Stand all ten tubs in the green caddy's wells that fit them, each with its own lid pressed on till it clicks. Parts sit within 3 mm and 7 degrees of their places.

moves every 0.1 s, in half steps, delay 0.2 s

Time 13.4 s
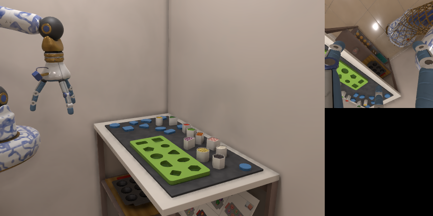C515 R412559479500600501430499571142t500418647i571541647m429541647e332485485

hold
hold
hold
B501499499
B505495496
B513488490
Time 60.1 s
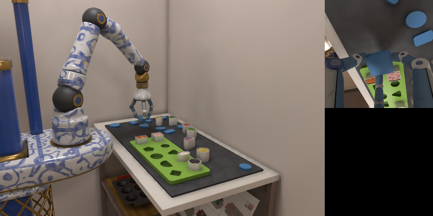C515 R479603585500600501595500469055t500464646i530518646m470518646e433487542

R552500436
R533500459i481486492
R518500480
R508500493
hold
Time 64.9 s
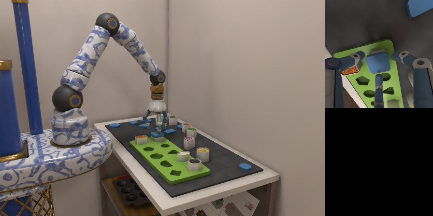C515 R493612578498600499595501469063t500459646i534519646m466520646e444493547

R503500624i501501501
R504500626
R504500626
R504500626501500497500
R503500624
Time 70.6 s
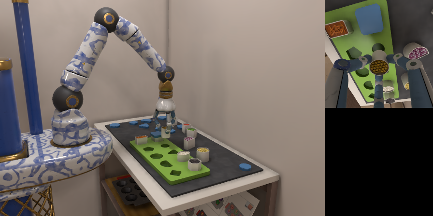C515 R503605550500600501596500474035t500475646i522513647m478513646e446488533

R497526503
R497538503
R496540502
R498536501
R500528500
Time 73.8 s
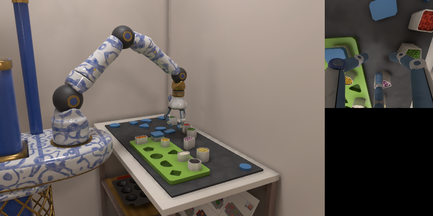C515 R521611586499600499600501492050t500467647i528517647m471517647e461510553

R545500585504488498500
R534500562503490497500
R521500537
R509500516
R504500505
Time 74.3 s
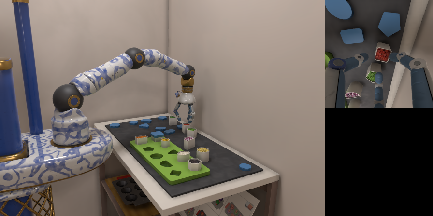C515 R532611609500600499600500504050t500467647i528517647m471517647e469531561

hold
hold
R500510500
R500520500
R500526500
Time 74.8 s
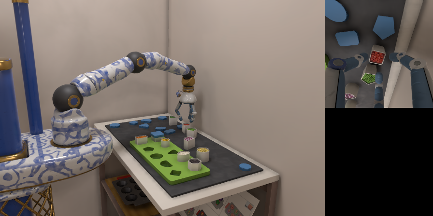C515 R533613609500600500600500504050t500467647i528517647m471517647e469532562

R501528497
R499528498
R500526500
R500520500
R500512500
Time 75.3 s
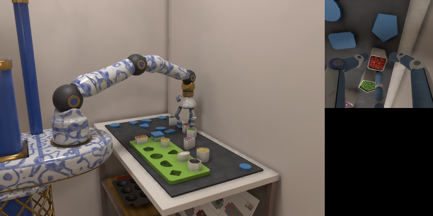C515 R533619609500600500600500504050t500467647i528517647m471517647e470535562

R500506500
hold
hold
hold
R499498498t500506500i495497500m505497500
R499500498
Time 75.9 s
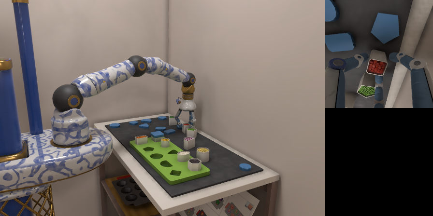C515 R533621609500600500600500504050t500467647i528517647m472517647e470536562

R499500498t500506500i495497500m505497500
Rt500506500i494497500m505497500
Rt500502499i498499499m501499499
R499498498t500506497i492495496m507495497
R500486496t500511496i486491493m514492494
R499470492t500514495i482489492m518490492
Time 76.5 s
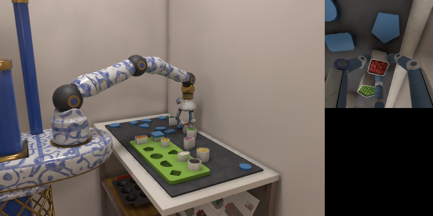C515 R533621609500600500600500504039t500473647i523514647m476514647e470535562

R495446472500504500500m517491492
R491428447500508500500
R488434417500512500500i483490492
R484456396499514503500e471412456
R481478385499516503500e472424453
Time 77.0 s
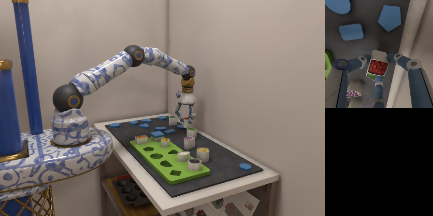C515 R531607595501600501600499497036t500474647i523513647m477513646e466519556

R481492378499518503500
R480498376498518501500
R480498376498518501500
R481498378499518503500
R481500378499518503500
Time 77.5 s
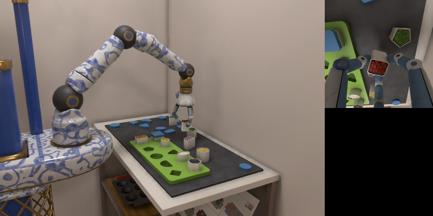C515 R526605567501600501599500483036t500474647i523513647m477513646e460502542

R481500378498516501500
R481500378498516501500
R481498378499518503500
R481500378499518503500
R481500378498518501500
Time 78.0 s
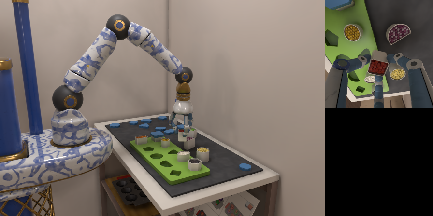C515 R520605531500600501594501466036t500474647i523513647m477513646e457494529

R481498378498516501500
R481498378498516501500
R482500382498516501500
R483500390498516501500i483489492m516492493
R485500405500514500500
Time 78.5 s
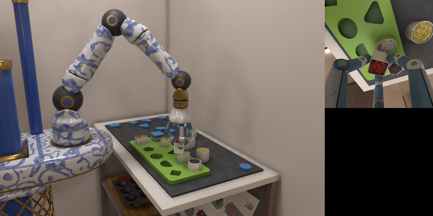C515 R516605502500600500588500453036t500474647i523513647m477513646e456490517

R490500433500510500500
R494500459498506501500
R497498482
hold
hold
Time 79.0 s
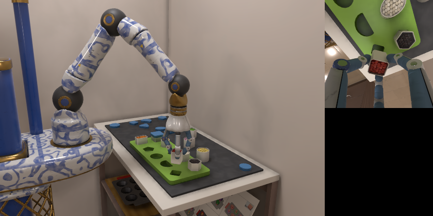C515 R513605486499600500584501447036t500474647i523513647m478513646e456491511

hold
R501514502
R498528501503502501500
R498538501
R498540501
R499536503
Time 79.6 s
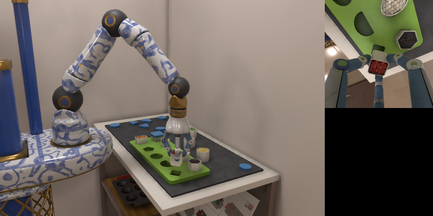C515 R513609486499600501584501446036t500474647i523513647m478513646e459493510

R498528501
R500518500
R500514500
R500514500
R500516500
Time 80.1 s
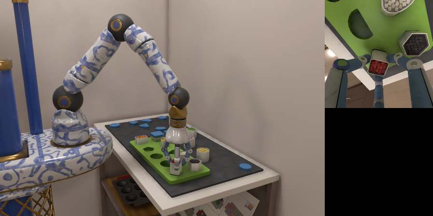C515 R513618486499600501584502446036t500474647i523513647m478513646e463496509

R498514501
R498512501
R500508500
hold
hold
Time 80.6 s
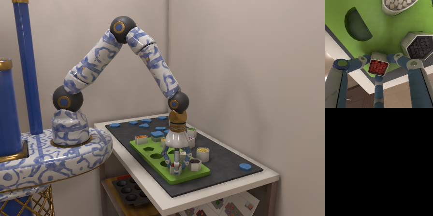C515 R513621487499600501584501446036t500474647i523513647m478513646e465497509

R500502500t500507497i491495496m508496497
R500500500t500501500i499500500m501500500
Rt500499500i501500500m499500500
R500498500t500498500i501500500m499501500
R500488500t500498500i501501500m498501500
R503474501t500498500i502501500m498501500
R507458508500498500500t500494500i505503500m494503500
R516452517
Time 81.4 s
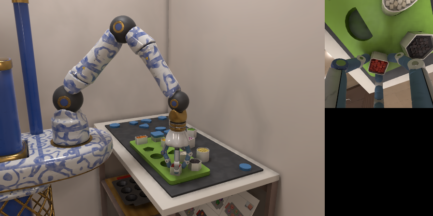C515 R513618487499600501584501446043t500471647i526515647m475515646e464496509

R534466536500496500500
R552484554500492500500
R569496569500490500500
R578500580500488500500
R583500587499488498500
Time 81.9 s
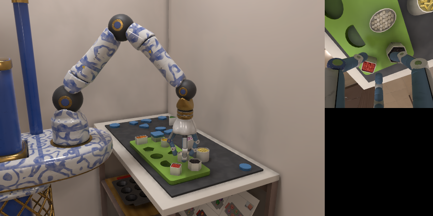C515 R524611498499600501587501450054t500465647i530517647m470517646e464497515

R583500587499488498500
R582500585501488497500
R582500585501488497500
R583500587501488497500
R582502585501488497500
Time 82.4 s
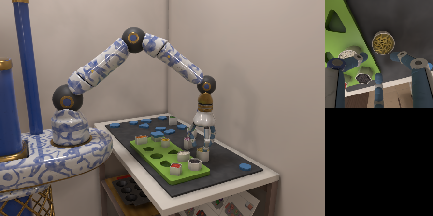C515 R546611521499600500592501460054t500465647i530517647m470517646e475510524

R575502578501488497500
R565502564501490497500
R547500546501494497500
R528500527501496497500
R513500512
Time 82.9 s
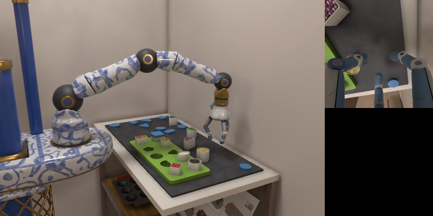C515 R563611539499600500595501469054t500465647i530517647m470517646e485530530

hold
hold
hold
hold
B500499500
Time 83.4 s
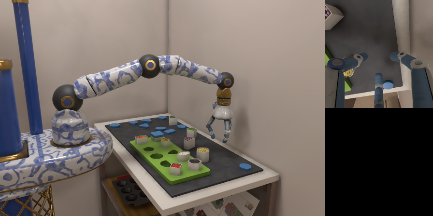C515 R565611541500600500595500470054t500465647i530517647m470517646e486532530

B500493500
B500482500
B500470499
B500460499
B501453499
B501449499
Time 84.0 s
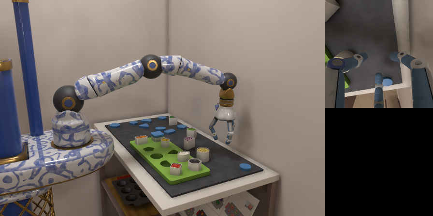C515 R569611532500600500595500470054t500465647i530517647m470517646e491532519

B500449499
B500453499
R498498501 B500461500
B500472500
B500485500
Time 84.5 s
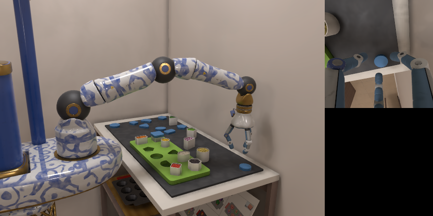C515 R582611507500600501595500470054t500465647i530517647m470517646e503532497

hold
hold
hold
hold
hold
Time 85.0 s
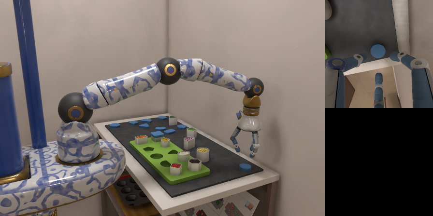C515 R583611504500600501595500470054t500465647i530517647m470517646e504532494

hold
R498516501
R498532501500502500500
R498544501
R498546501
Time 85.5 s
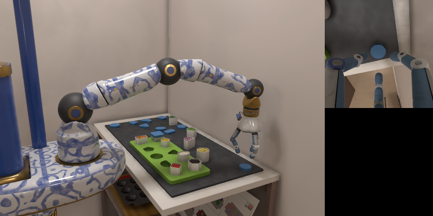C515 R583614504500600500595500469054t500465647i530517647m470517646e505533494

R498548501
R500546500
R500534500
R500522500
R500510500
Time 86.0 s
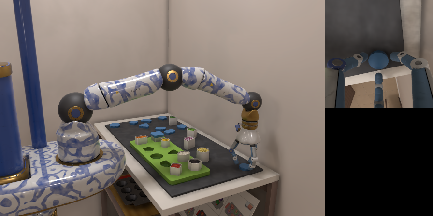C515 R583626504500600500595500469054t500465647i530517647m470517646e506538495

hold
hold
Ri500501500
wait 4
Rt500506500i495498500m504498500
Ri495497500
Rt500506500i495497500m504498500
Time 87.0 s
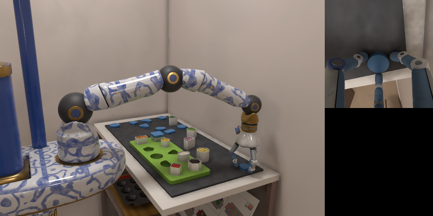C515 R583627504500600500595500469049t500468647i528517647m471517646e506539495

Rt500506500i495497500m504498500
Rt500501500i495497500m501499500
Rt500506498i492495497m507495498
Rt500512494i484490492m516490493
Rt500519492i477487488m523487489
R498494501i479488489
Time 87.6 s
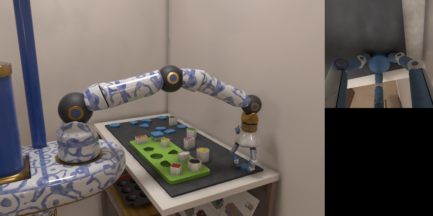C515 R583627504500600501595500469041t500473647i524514647m474515647e506539495

R491478504t500517493
R476456514
R451428529
R427410543498502501500
R406406556
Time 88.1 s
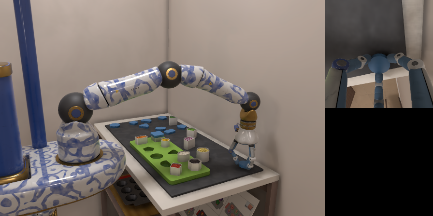C515 R578619507501600501595500469040t500474646i524514646m474515646e502528497

R394422563
R388448565
R388474563
R388490565
R388496565
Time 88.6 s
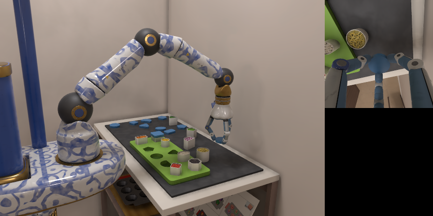C515 R554602521501600500595499468040t500474646i524514646m474515646e480502504

R388498565
R390500564501502502500
R390500564
R394500563i479489490
R402500557
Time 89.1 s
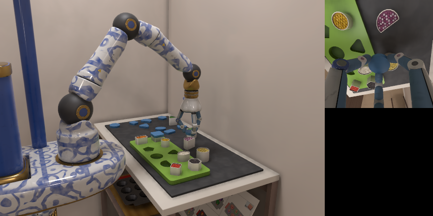C515 R524602538501600500594499467040t500474646i524514646m474515646e462492508

R423498544501500502500
R447498530
R470500517
hold
R498500501
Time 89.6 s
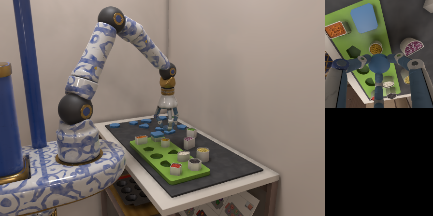C515 R504602550500600501594500467040t500474646i524514646m474515646e453489510

R500500500501500502500
hold
hold
R501514502498500501500
R499530503498502501500
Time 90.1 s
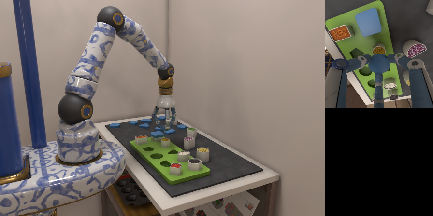C515 R503602551499600501594501467040t500474646i524514646m474515646e454489510

R499544503498502501500
R498548501
R498540501
R498528501500500500500
R500518500
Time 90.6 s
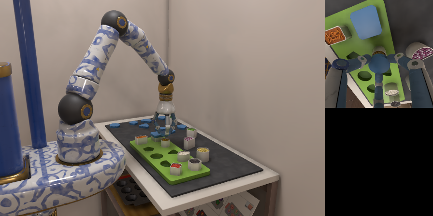C515 R502611551499600499594501466040t500474646i524514646m474515646e457493515

R500514500
R500512500
R500508500i479490490m523487488
R500504500
hold
